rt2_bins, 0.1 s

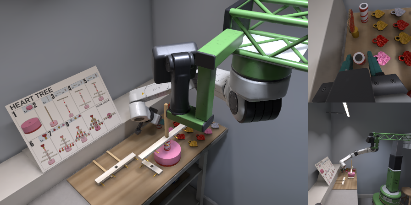R 840 -250 55, 3 -70 -71, -100 -3 0, 43. Base. Camera 169 640 962, 50 -64 -58, -81 -59 -4

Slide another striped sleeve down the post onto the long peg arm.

0 128 128 128 128 128 128 143 128 128 128
